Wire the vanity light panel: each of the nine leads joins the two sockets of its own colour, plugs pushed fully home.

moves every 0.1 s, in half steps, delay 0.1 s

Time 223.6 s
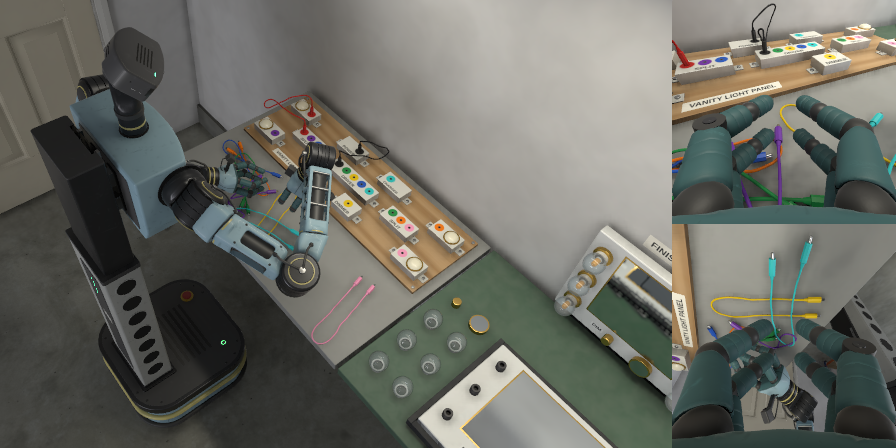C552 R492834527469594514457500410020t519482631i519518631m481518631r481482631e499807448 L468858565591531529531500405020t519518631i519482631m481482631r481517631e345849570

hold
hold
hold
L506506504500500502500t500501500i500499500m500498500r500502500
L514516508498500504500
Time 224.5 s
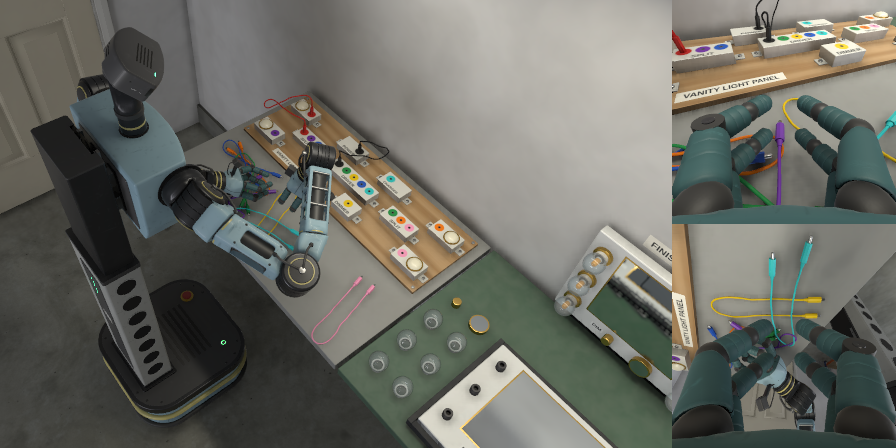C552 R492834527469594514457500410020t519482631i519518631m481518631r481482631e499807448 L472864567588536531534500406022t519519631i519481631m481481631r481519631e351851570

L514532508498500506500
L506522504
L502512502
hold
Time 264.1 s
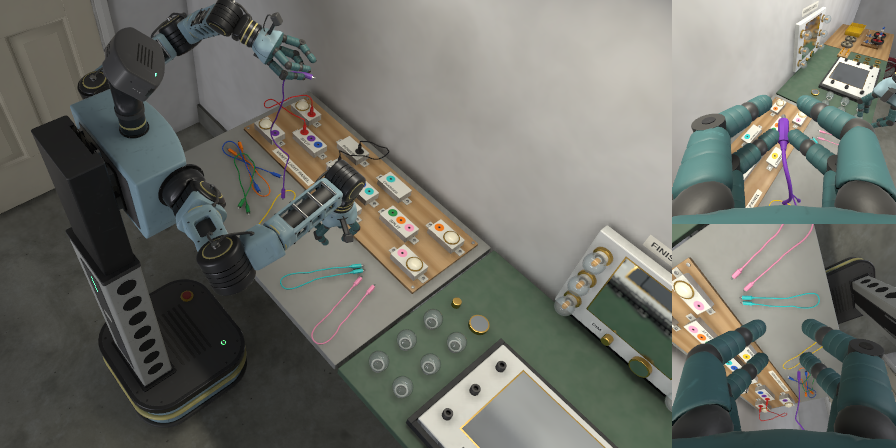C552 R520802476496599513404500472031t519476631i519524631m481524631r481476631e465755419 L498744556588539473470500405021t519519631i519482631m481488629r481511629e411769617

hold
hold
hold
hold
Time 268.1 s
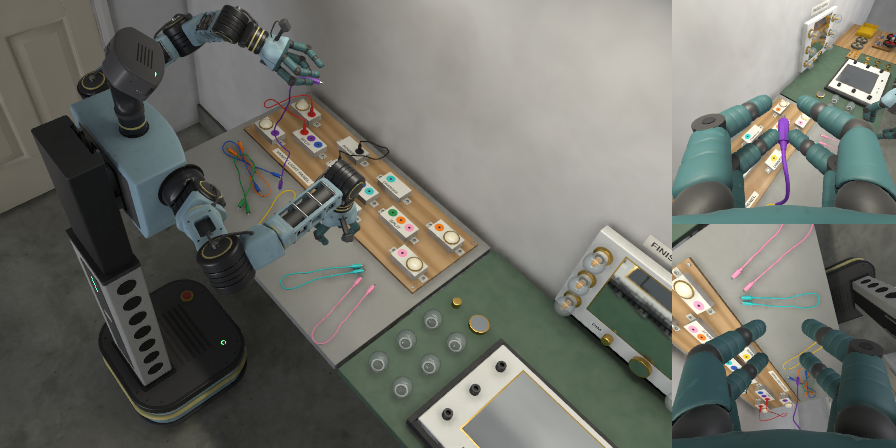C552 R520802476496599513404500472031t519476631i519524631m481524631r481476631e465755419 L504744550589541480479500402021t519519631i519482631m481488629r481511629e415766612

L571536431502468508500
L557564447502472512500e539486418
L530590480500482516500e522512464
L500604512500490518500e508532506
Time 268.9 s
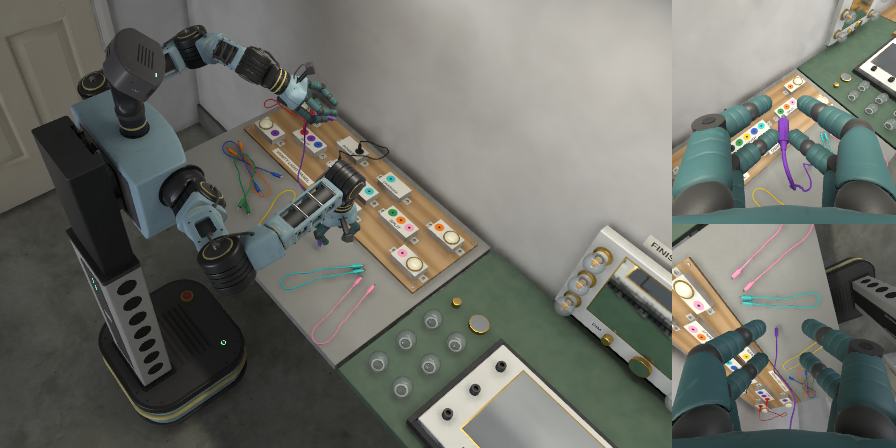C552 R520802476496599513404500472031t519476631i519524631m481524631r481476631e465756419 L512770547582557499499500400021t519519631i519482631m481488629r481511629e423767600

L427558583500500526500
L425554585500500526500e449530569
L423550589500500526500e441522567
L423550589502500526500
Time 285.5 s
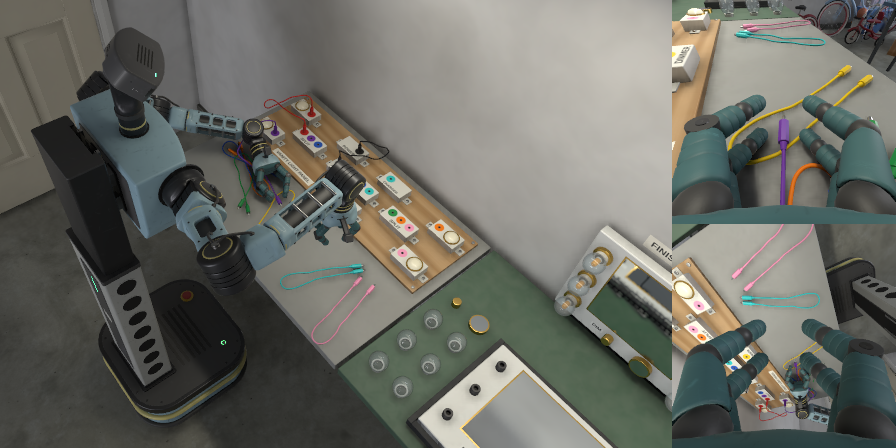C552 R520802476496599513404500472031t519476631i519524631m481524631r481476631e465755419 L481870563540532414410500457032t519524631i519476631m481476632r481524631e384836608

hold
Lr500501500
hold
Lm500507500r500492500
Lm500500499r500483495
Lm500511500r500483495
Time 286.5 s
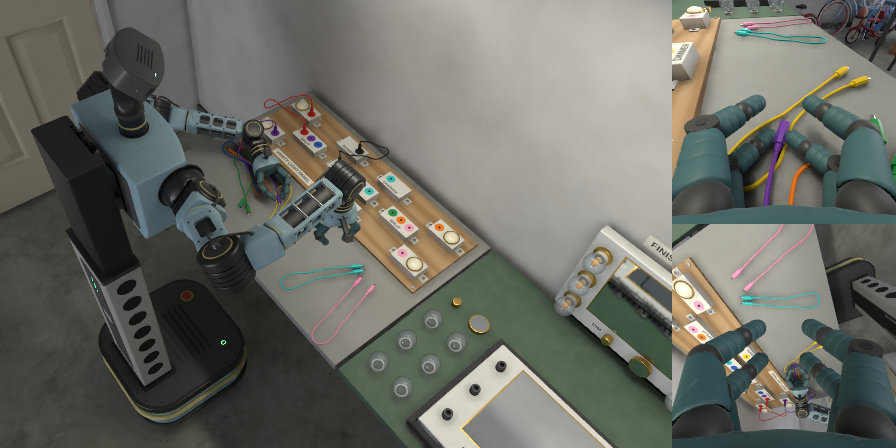C552 R520802476496599513404500472031t519476631i519524631m481524631r481476631e465756419 L481871563541532414410500457032t519524631i519476631m481485631r481509628e384836608

hold
Lr500487494
hold
hold
Lm500517493r500484491
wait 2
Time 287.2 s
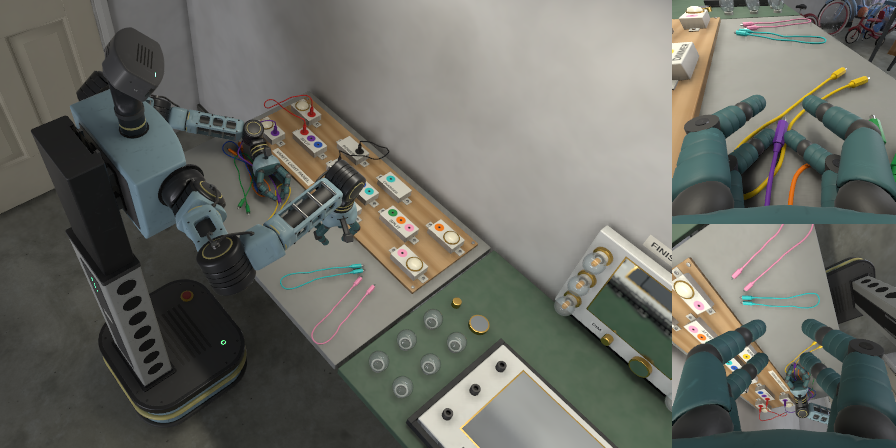C552 R520802476496599513404500472031t519476631i519524631m481524631r481476631e465756419 L481871563541532414410500457032t519524631i519476631m481484631r481507628e384836608

hold
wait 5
Lt500502500i500498500m500488501r500523504
Lm500485501r500527504
Lm500484500r500530503
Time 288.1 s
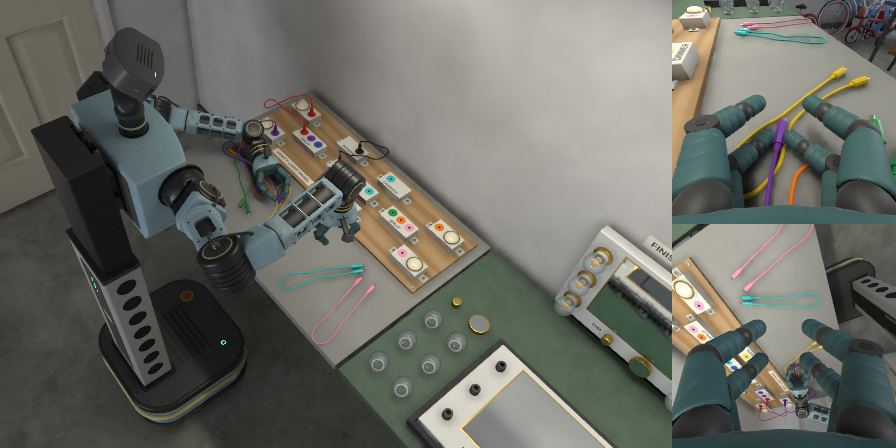C552 R520802476496599513404500472031t519476631i519524631m481524631r481476631e465756419 L481871563541532414410500457033t519525631i519476631m481484631r481508628e384836608

Lr500512501
Lr500499500
Lr500494500
Lm500499500r500494500
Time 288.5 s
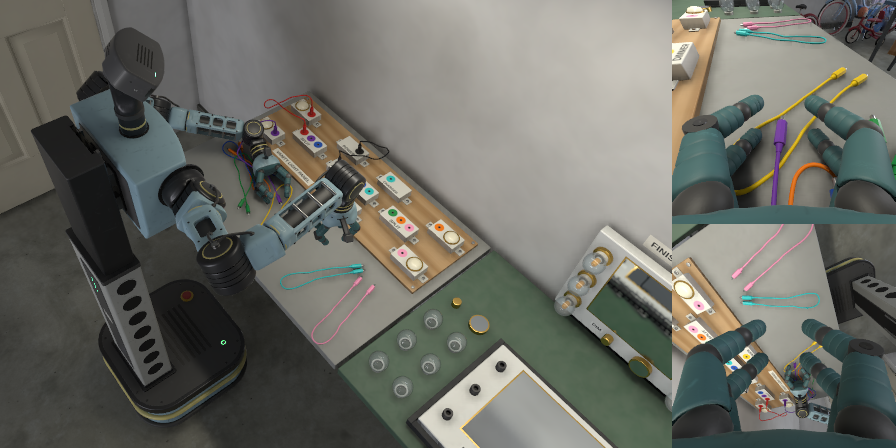C552 R520802476496599513404500472031t519476631i519524631m481524631r481476631e465756419 L481871563541532414410500457036t519526631i519474631m481469631r481532631e384836608

Lm500501501r500495500
Lm500502501
L498498500m500503500r500497499
Lm500504500
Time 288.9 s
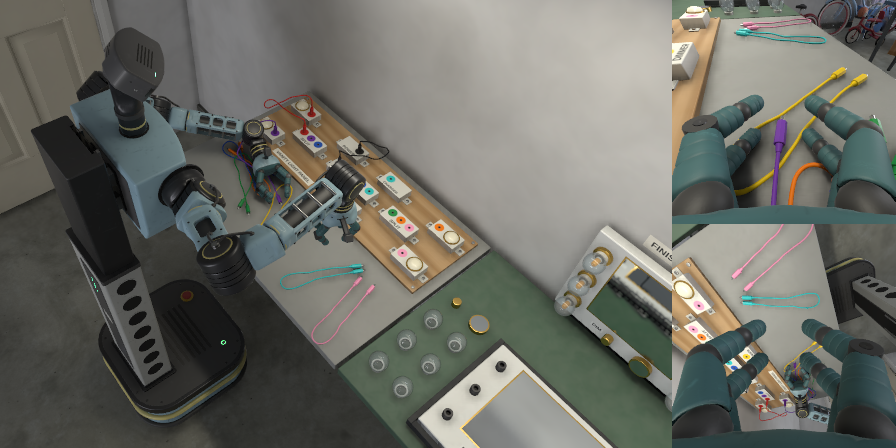C552 R520802476496599513404500472031t519476631i519524631m481524631r481476631e465755419 L481871563541532414410500457036t519526631i519474631m481469631r481526631e384836608

Lm500504500r500500499
Lr500501500
Lm500502500
hold
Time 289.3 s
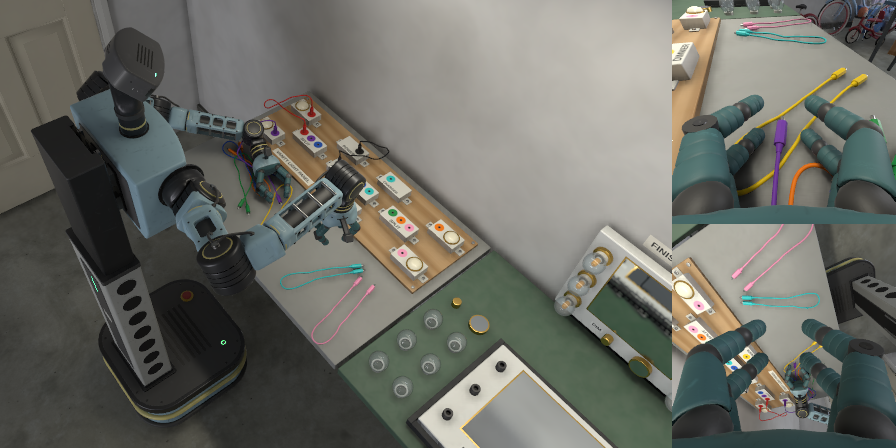C552 R520802476496599513404500472031t519476631i519524631m481524631r481476631e465756419 L481871563541532414410500457036t519526631i519474631m481473631r481525631e384836608

hold
L498498502498504498500m500501500
L498496506494508496500
L500496508492510496500
L500498510492512496500
L500500508494510496500
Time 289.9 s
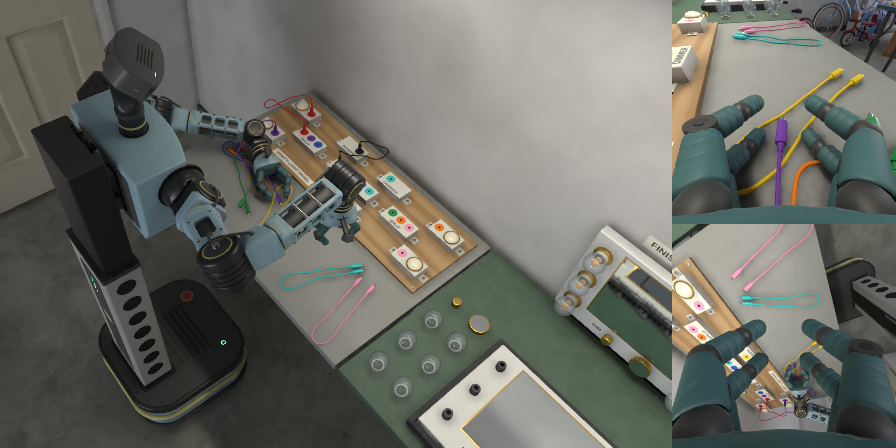C552 R520802476496599513404500472031t519476631i519524631m481524631r481476631e465755419 L481870563538529412408500460036t519526631i519474631m481474631r481525631e386836607

L498502504496506498500
L498502500
L498502500498502500500
hold
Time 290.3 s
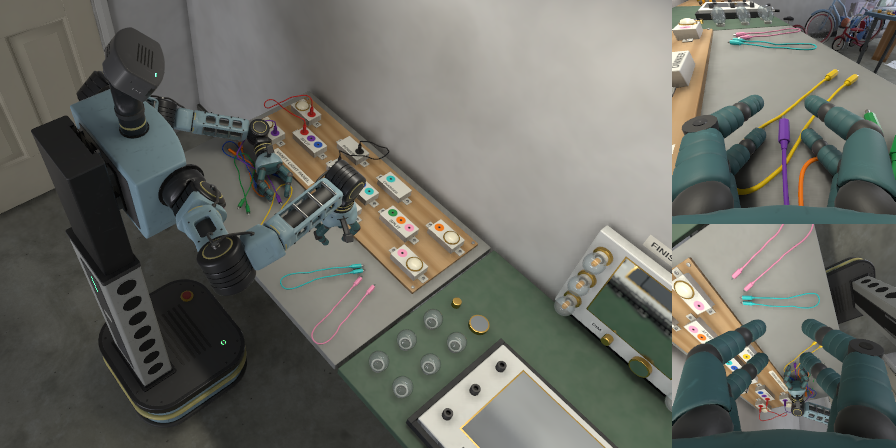C552 R520802476496599513404500472031t519476631i519524631m481524631r481476631e465755419 L481870564535526410407500464036t519526631i519474631m481474631r481525631e389835606

hold
hold
hold
L496492500t500494500i500506500m500505500r500496501
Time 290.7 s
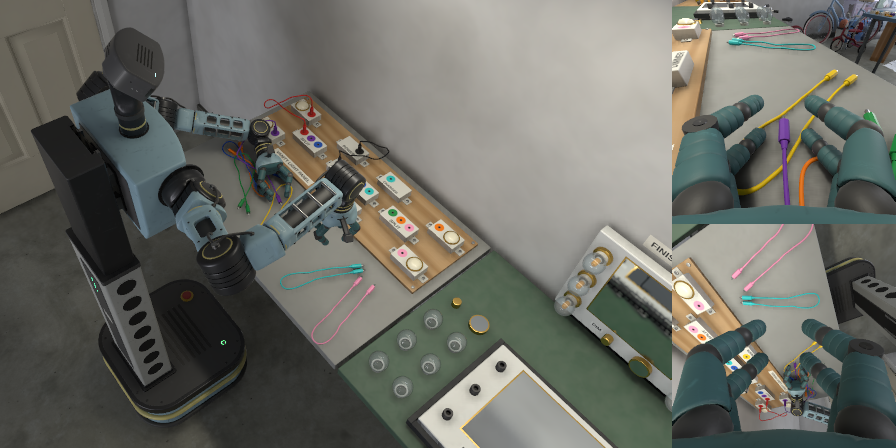C552 R520802476496599513404500472031t519476631i519524631m481524631r481476631e465755419 L481870564534526409406499465036t519526631i519474631m481474631r481525631e390835606

L498488500r500496500
L500486502m500505500r500495500
L504490504500498498500
L504498502t500493498i500511497m500511497r500489497
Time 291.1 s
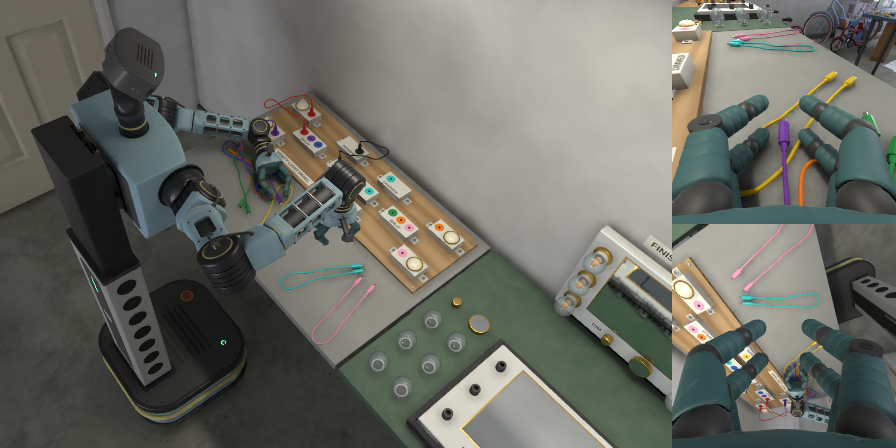C552 R520802476496599513404500472031t519476631i519524631m481524631r481476631e465756419 L482869564534526409406499465025t519521631i519479631m481479631r481522631e389835606

L502504502t500498500i500502500m500503500r500497500
L498506500t500493498i500511497m500510497r500490497
Lt500501501i500497501m500498501r500502501
Li500497501
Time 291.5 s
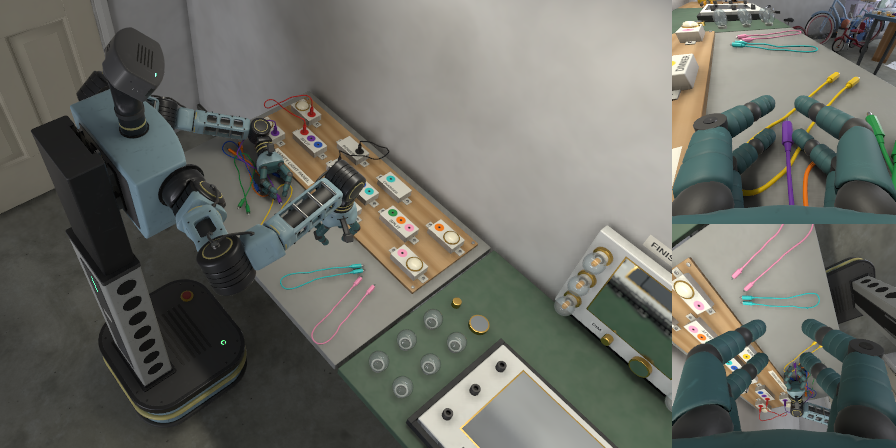C552 R520802476496599513404500472031t519476631i519524631m481524631r481476631e465755419 L482869565535525410407500464016t519517631i519485630m481484630r481516630e390835606

Lt500503501
hold
hold
L494498500
L492500498
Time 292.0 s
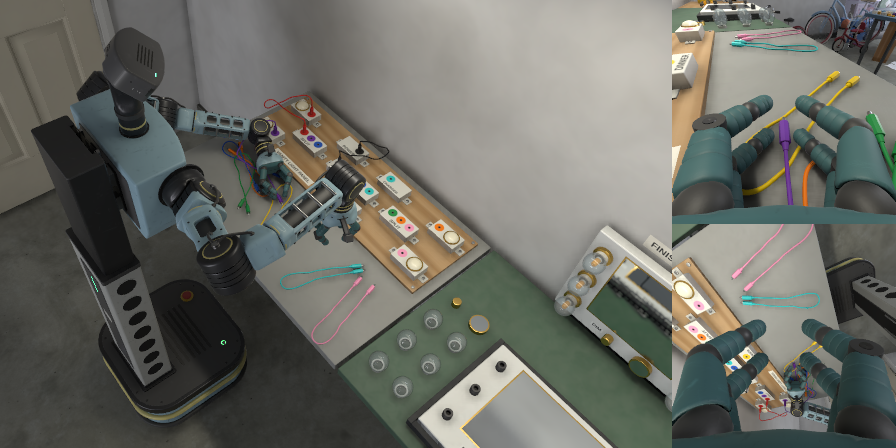C552 R520802476496599513404500472031t519476631i519524631m481524631r481476631e465755419 L482870565535525410407500464020t519518631i519482631m481482631r481518631e389835606

L496500500
L504500502
hold
L500500500
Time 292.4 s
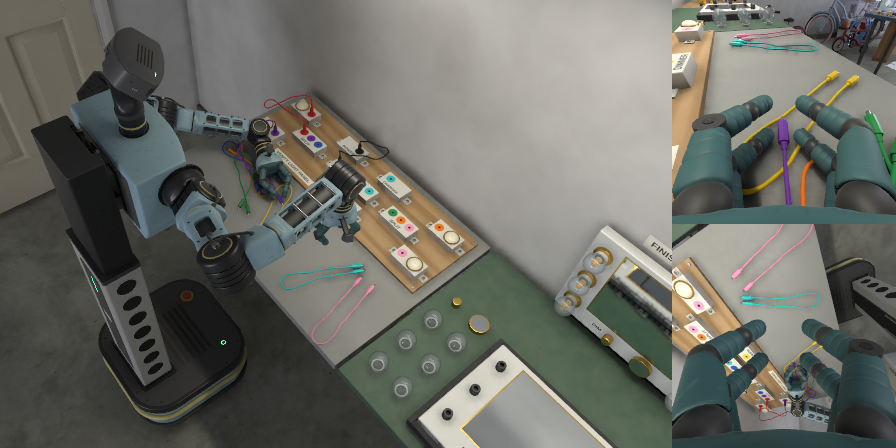C552 R520802476496599513404500472031t519476631i519524631m481524631r481476631e465755419 L482870565535525410407500464020t519518631i519482631m481482631r481518631e389835606

L492500498
L488500496
L492500498
L500500500
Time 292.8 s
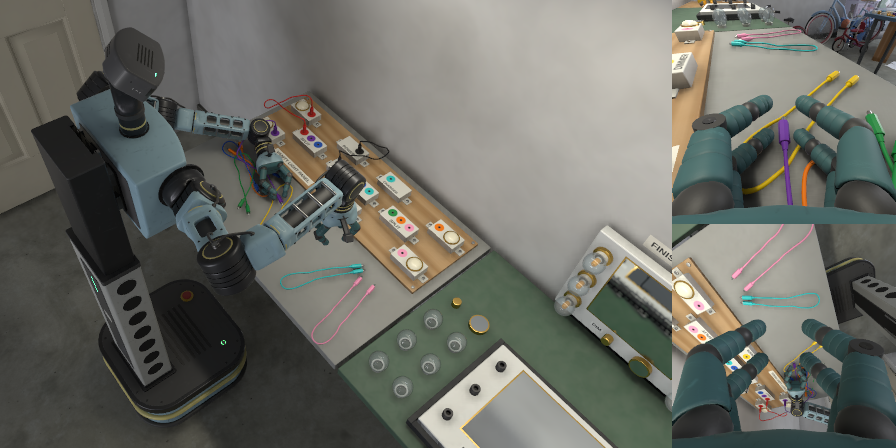C552 R520802476496599513404500472031t519476631i519524631m481524631r481476631e465755419 L482870564535526410407500464020t519518631i519482631m481482631r481517631e389835606

L506500504
L508500504r500501501
L502502502
L494500498
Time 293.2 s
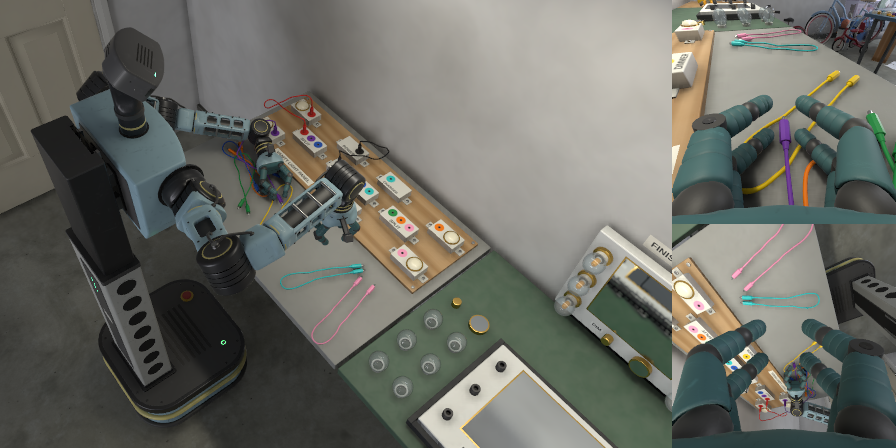C552 R520802476496599513404500472031t519476631i519524631m481524631r481476631e465755419 L482870565535525410407500464020t519518631i519482631m481482631r481519631e390835605

L488502496
L490502498r500499500
L498502500
Lr500502500
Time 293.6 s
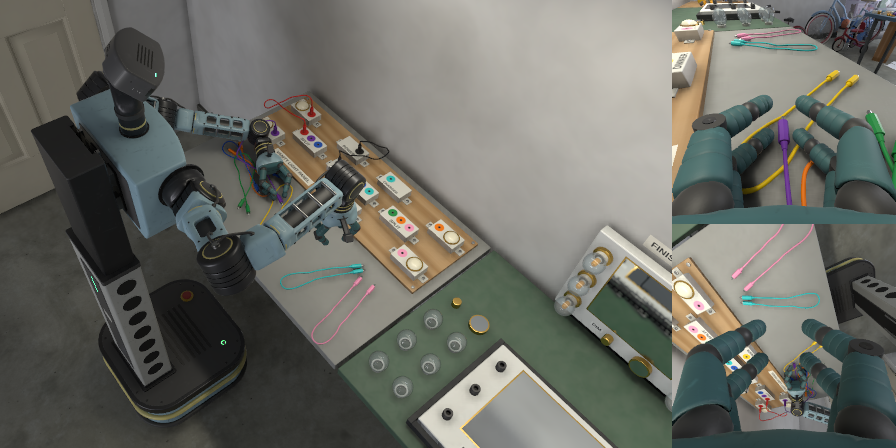C552 R520802476496599513404500472031t519476631i519524631m481524631r481476631e465755419 L482870564535525410407500464020t519518631i519482631m481482631r481516631e389835605

hold
L498502500
Lr500501500
Lr500501500
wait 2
L496502500502498500500
L496502500506496502500
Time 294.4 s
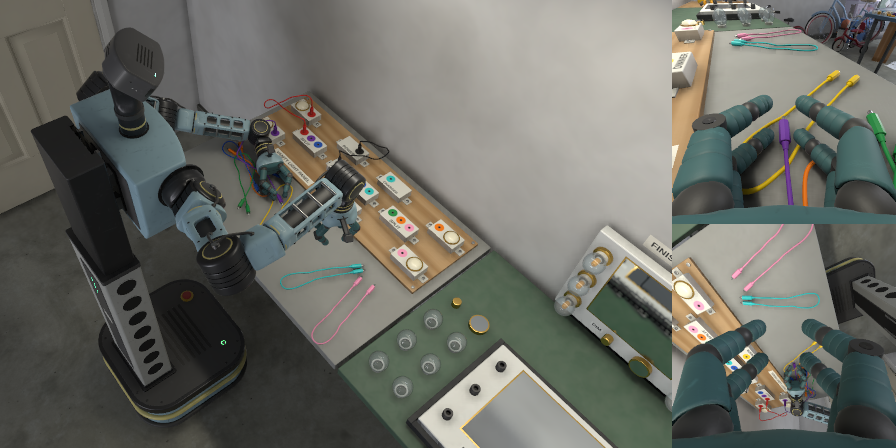C552 R520802476496599513404500472031t519476631i519524631m481524631r481476631e465755419 L482870564535525410407500464020t519518631i519482631m481482631r481518631e390835605

L494502500508494502500
L494500500508492502500r500502500
L494502500508492502500
Lr500502501
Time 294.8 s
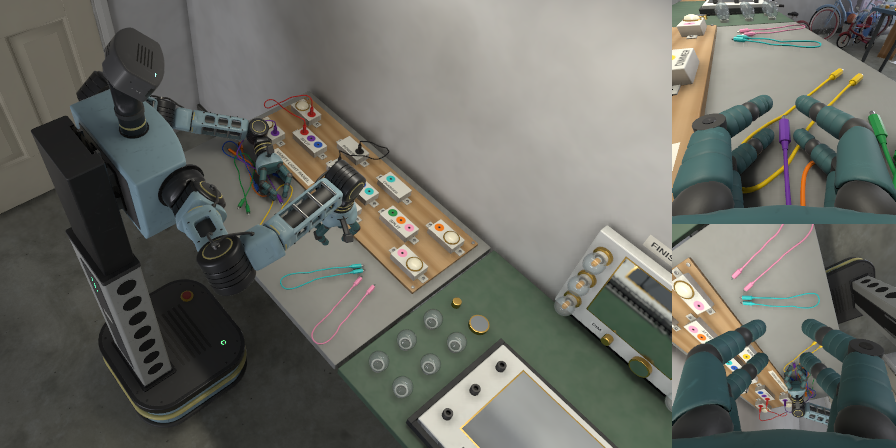C552 R520802476496599513404500472031t519476631i519524631m481524631r481476631e465755419 L482870564537529412408500461020t519518631i519482631m481482631r481517631e387836606

L496502500504498502500
hold
hold
Lr500503501
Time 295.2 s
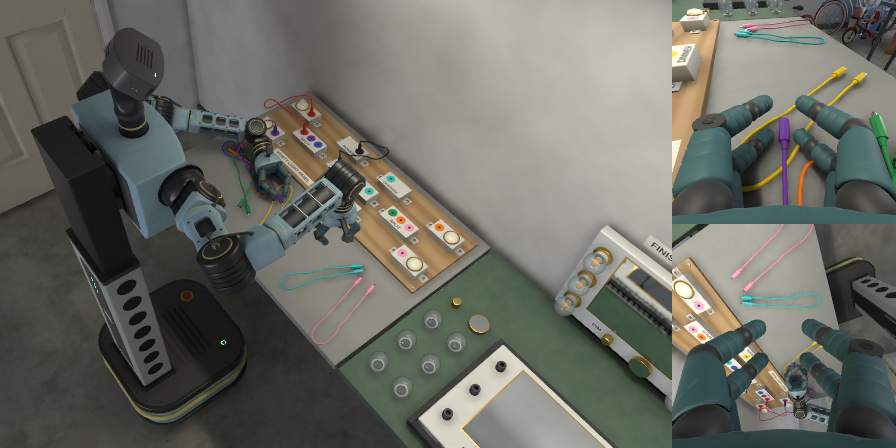C552 R520802476496599513404500472031t519476631i519524631m481524631r481476631e465755419 L482870564539532413409500459020t519518631i519482631m481482631r481517631e386835607

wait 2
L496502500502500500500
L496502500504500502500
L496502500506500502500
L496502498508500502500
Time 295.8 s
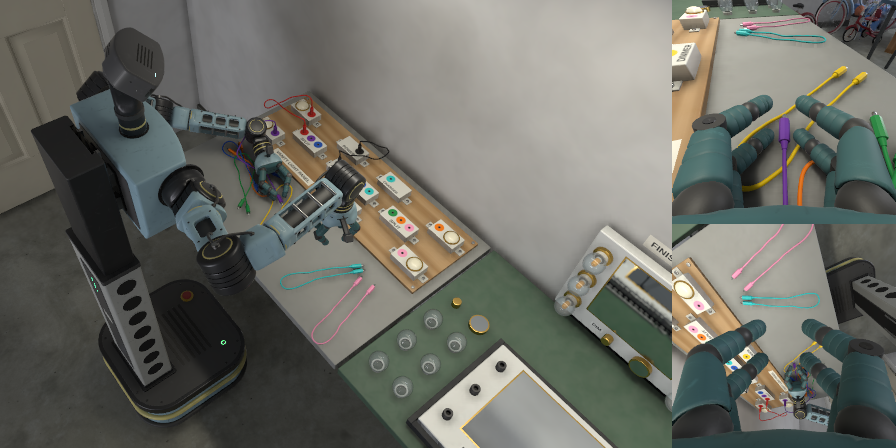C552 R520802476496599513404500472031t519476631i519524631m481524631r481476631e465755419 L482870564539533414409500459020t519518631i519482631m481482631r481517631e386835608

L496502498508500502500
L496502500506500502500r500504501
L496504500504500502500
hold
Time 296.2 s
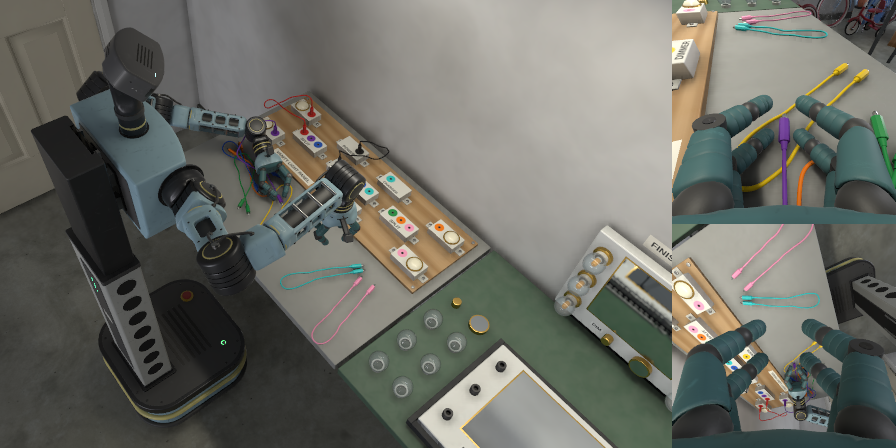C552 R520802476496599513404500472031t519476631i519524631m481524631r481476631e465755419 L482870564539536415409500459020t519518631i519482631m481482631r481517631e386835608

hold
hold
L496506500
hold
hold
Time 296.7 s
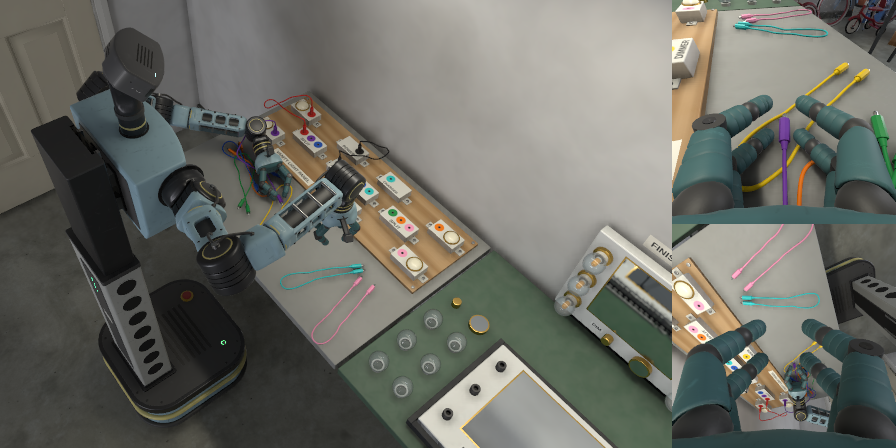C552 R520802476496599513404500472031t519476631i519524631m481524631r481476631e465755419 L482870564539537415409500459020t519518631i519482631m481482631r481518631e386834609

hold
Lm500515495r500484495
Lm500517493r500482493
Lm500517493
Lm500516492r500483492
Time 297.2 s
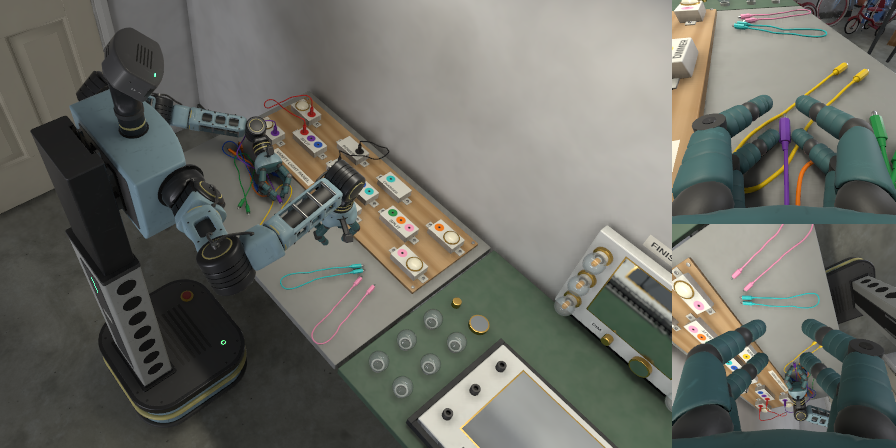C552 R519802476496599513404500472031t519476631i519524631m481524631r481476631e465756419 L482870564538537415409500459020t519518631i519482631m481491629r481515631e386834609

Lm500516491r500483492
hold
Lr500482492
Lm500514493
